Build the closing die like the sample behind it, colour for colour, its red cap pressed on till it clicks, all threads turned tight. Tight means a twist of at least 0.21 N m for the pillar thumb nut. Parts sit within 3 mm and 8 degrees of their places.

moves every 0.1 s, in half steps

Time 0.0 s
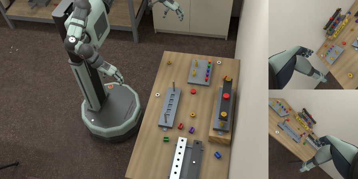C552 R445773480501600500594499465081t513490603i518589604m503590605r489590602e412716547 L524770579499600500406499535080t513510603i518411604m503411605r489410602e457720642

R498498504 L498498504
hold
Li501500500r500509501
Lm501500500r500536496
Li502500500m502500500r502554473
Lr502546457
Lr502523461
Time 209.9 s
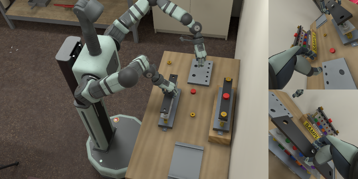C552 R512828493500600500597500475040t513512604i517565605m503565606r490565602e468740451 L557824542500600500475500597036t512485604i521436606m506436606r492466555e497750601

R496520498
R497518501
R497516501
R496516498
R496516498
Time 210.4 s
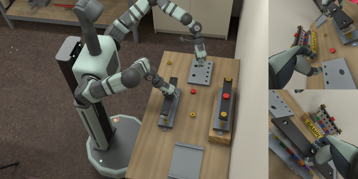C552 R512834493500600500597500475040t513512604i517565605m503565606r490565602e471743452 L557825542500600500475500597036t512485604i521436606m506436606r492466555e497750601

R496514498
R498512499t501509499r500499500
R498510499t501508499
R496508498
hold
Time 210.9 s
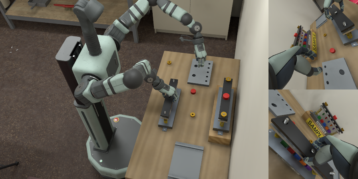C552 R512837493500600500597500475040t513512604i518565605m503565606r490565602e472746453 L557825542500600500475500597036t512485604i521436606m506436606r492466555e497750601

hold
Rt500507499i500497499m500498499
Rt500502500i500499500m500499500r500499500
Rt500499500i500501500m500501500r500501500
hold
Rt500499500i500501500m500501500r500502500
Rt500499500i500501500m500501500
Rt500497500i500503500m500503500r500503500
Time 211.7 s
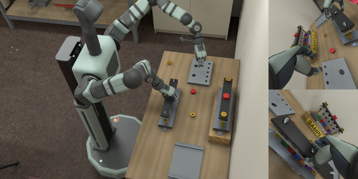C552 R512837493500600500597500475044t513511604i518567605m503567606r490567602e472746453 L557825542500600500475500597036t512485604i521436606m506436606r492466555e497750601

Rt500494500i500506500m500507500r500507500
Rt500494500i500507500m500508500r500508500
hold
Rm500502499
hold
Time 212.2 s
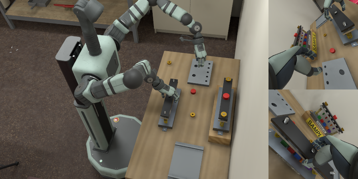C552 R512837493500600500597500475057t513505604i518574605m503575605r490575602e472746453 L557824542500600500475500597036t512485604i521436606m506436606r492466555e497750601

R498496499501498498500
R498476499r499500500
R503454504500496500500
R526446520500486500500
R551450540500474500500
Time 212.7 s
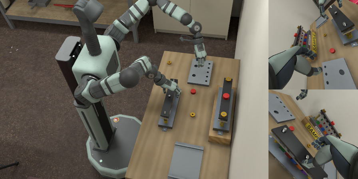C552 R516828496500600500599500483058t513504604i518574605m503574605r489575603e469741452 L557824542500600500475500597036t512485604i521436606m506436606r492466555e497750601

R568476551500470500500
R576504557500472500500e528536524
R576526557500474500500
R573538554500474500500
R565552549501474498500
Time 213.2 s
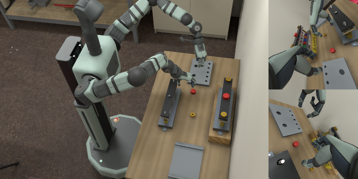C552 R537833512499600500600501509058t513504604i518574605m503574605r489575603e476750459 L557825542500600500475500597036t512485604i521436606m506436606r492466555e497750601

R556564545501476498500
R545576535501480498500
R535582525501482498500
R518568514500488500500
R504546505500494500500
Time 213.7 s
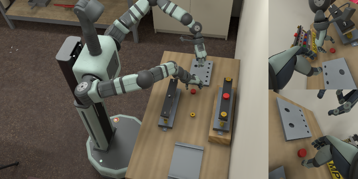C552 R548852520499600500597501525058t513504604i518574605m503574605r489575603e482767468 L557825542500600500475500597036t512485604i521436606m506436606r492466555e497750601

R497524501
hold
hold
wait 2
Rt500499500i500501500
Rt500496501i501505501m500503501r500494499
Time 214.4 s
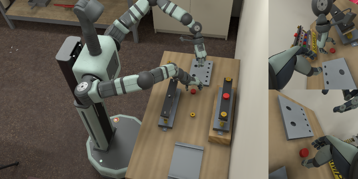C552 R548854520500600500597500526058t513504604i518574605m503574605r489575603e483769469 L557825542500600500475500597036t512485604i521436606m506436606r492466555e497750601

Rt500491500i501507501m501508501r501476491
Rt500488499i502512499m502512500r502461472
Rt500489498m502512499r502465460
Ri501507498r502483464
Rr501496478
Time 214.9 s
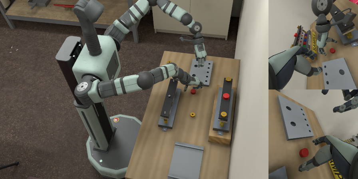C552 R548854520500600500597500526081t513491604i520587605m505588605r491534565e483769469 L557824542500600500475500597036t512485604i521436606m506436606r492466555e497750601

Rm500502500
hold
Rt500502501i500499501m500499501
Rt500509501i500493501m500495500r500500499
R499502497t500512501i500489501m500491500
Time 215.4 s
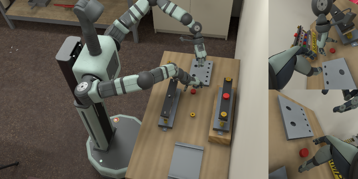C552 R548854520500600500597500526081t513491604i520588605m505588605r492534556e483769469 L557824542500600500475500597036t512485604i521436606m506436606r492466555e497750601

R499504497t500512501i500489501m500489500
R498504499i500493499m500489500
R498504499i500494499m500489500
Rt500503498i500492499m500489500
R496502498t500506499i500496500m500495500
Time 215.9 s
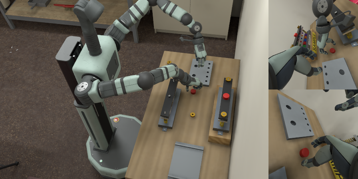C552 R548855520500600500597500526057t513504605i520574605m505573605r492534555e483770469 L557824542500600500475500597036t512485604i521436606m506436606r492466555e497750601

R498504499t500503500i500495500m500496500
R498504499t500504500
R498504499t500501500i500499500
R498508499t500506500i500498500m500497500r500500499
R499514497t500501500i500499500m500499500r500499500
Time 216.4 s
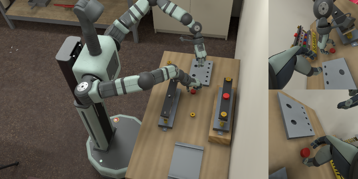C552 R548857520499600500597500526046t513509605i520568605m505568605r492534555e483771469 L557824542500600500475500597036t512485604i521436606m506436606r492466555e497750601

R501520498t500502500i500498500m500499500r500499500
R500526500i501500500m500501500r500500501
R498522499
Ri500501500
hold
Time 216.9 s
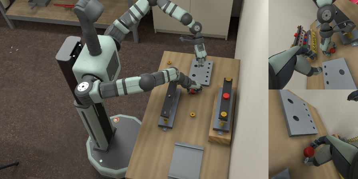C552 R549862520500600500597500526044t513511605i520567605m505567605r492534556e484775471 L557825542500600500475500597036t512485604i521436606m506436606r492466555e497750601

hold
R496498498
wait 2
Rt500502500i500498500m500498500
Rt500505500i500495500m500495500
hold
Rt500505500i500495500m500495500
Rt500504500i500495500m500495500
